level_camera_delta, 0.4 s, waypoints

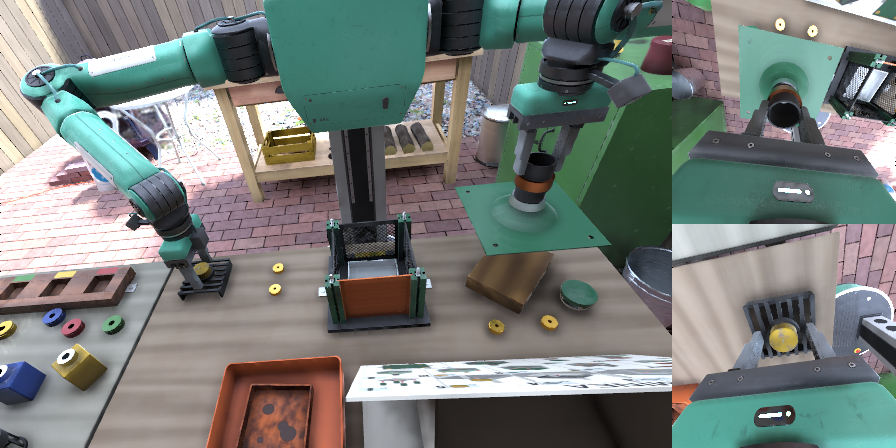R -370 531 492, 1 100 -1, -1 1 100, 64. L 280 307 451, 0 100 0, -100 0 0, 44. Base. Camera 1392, -8 65 75, 99 12 0

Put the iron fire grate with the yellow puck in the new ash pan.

R500500500500500500474 L500498500500500500490 B500500500
